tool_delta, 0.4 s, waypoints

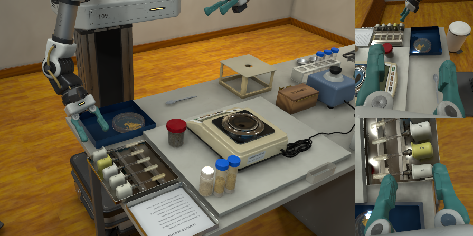R -199 564 825, 51 74 -44, -77 16 -62, 47. L 127 322 1134, -76 38 -53, -43 30 85, 72. Camera 657, 2 53 85, 100 -3 0

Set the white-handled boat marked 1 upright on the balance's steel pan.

R498500507499498499500 L500500500500500500500
